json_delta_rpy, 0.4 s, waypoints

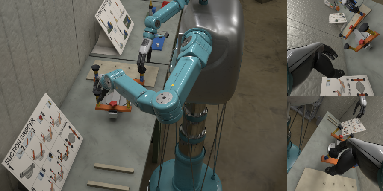R 294 -179 1004, 1 3 -100, 32 95 4, 62, tips 15 9 124, 23 86 126, 7 84 125. L 428 260 1122, 42 2 -91, -36 92 -15, 52, tips 16 -13 125, 24 -80 125, 6 -80 125. Base. Camera 20 1511 2167, 13 -77 -63, -99 -17 1

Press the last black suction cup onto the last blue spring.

{"right": {"position": {"x": 3.3, "y": 2.5, "z": 28.0}, "rotation": {"roll": -1.4, "pitch": -2.7, "yaw": -0.1}, "grip": 0.84, "thumb": {"thumb_x": 0.1, "thumb_y": -8.7, "thumb_z": -0.1}, "index": {"index_x": 0.0, "index_y": 7.4, "index_z": -0.5}, "middle": {"middle_x": -0.4, "middle_y": 12.6, "middle_z": 0.4}}, "left": {"position": {"x": 0.8, "y": 0.0, "z": 0.1}, "thumb": {"thumb_x": -0.2, "thumb_y": -0.1, "thumb_z": 0.0}, "index": {"index_x": 0.0, "index_y": -0.5, "index_z": 0.0}, "middle": {"middle_x": 0.0, "middle_y": 0.1, "middle_z": 0.0}}}
